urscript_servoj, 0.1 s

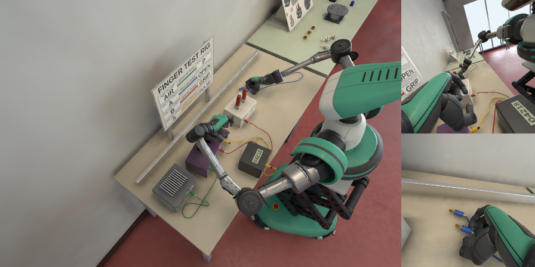R joints 108 53 -122 103 -139 38 -71, 603 -185 -3, 15 37 -92, 94 -34 1, 11, tips 17 29 106, 18 65 107, 6 43 74, -10 40 66, -22 39 60. L joints 64 66 -32 90 -44 96 138, 436 261 242, -31 -40 -86, -21 91 -35, 11, tips 17 -28 106, 17 -66 108, 7 -44 74, -10 -40 66, -21 -39 60. Torso joints 193. Base. Camera 108 786 1185, 38 -38 -85, -76 -65 -5
servoj([1.8833, 0.9267, -2.1257, 1.8050, -2.4321, 0.6696, -1.2428]) # right
rq_move(226) # right
set_thumb([0.017, 0.029, 0.106]) # right
set_index([0.018, 0.065, 0.107]) # right
set_middle([0.006, 0.043, 0.074]) # right
set_ring([-0.010, 0.040, 0.066]) # right
set_little([-0.022, 0.039, 0.060]) # right
servoj([1.1154, 1.1519, -0.5529, 1.5794, -0.7655, 1.6724, 2.4119]) # left
rq_move(225) # left
set_thumb([0.017, -0.028, 0.106]) # left
set_index([0.017, -0.066, 0.108]) # left
set_middle([0.007, -0.044, 0.074]) # left
set_ring([-0.010, -0.040, 0.066]) # left
set_little([-0.021, -0.039, 0.060]) # left
set_torso([0.193])
set_base([0.000, 0.000, 0.0000])

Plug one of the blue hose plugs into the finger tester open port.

servoj([1.8819, 0.9260, -2.1274, 1.8033, -2.4285, 0.6681, -1.2444]) # right
rq_move(245) # right
set_thumb([0.017, 0.034, 0.106]) # right
set_index([0.018, 0.061, 0.108]) # right
set_little([-0.021, 0.040, 0.059]) # right
servoj([1.1172, 1.1505, -0.5532, 1.5783, -0.7662, 1.6732, 2.4130]) # left
set_ring([-0.010, -0.041, 0.065]) # left
set_little([-0.021, -0.039, 0.059]) # left
set_base([0.000, 0.000, 0.0001])
